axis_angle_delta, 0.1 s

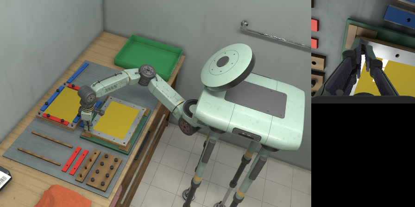R 741 172 82, 1 1 -100, 26 -97 0, 6. Base. Camera 139 1130 1457, 17 -67 -72, -93 -35 10

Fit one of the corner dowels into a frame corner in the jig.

position: 0.0 0.0 -1.6; rotation: -0.58 0.81 0.05 0.6; gripper: 0.0
base: 0.0 0.0 0.0
